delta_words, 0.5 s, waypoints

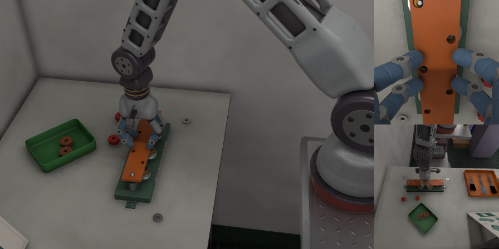R -128 889 936, 0 100 0, -99 0 15, 31, tips 18 -21 145, 18 25 146, -18 25 146, -18 -25 146. Base. Camera 972, -1 67 74, 100 2 0

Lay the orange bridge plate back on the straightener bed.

R left 1 down 10 tipaway 0 close 15t500530485i500454474m500455474r500544475 B500500500
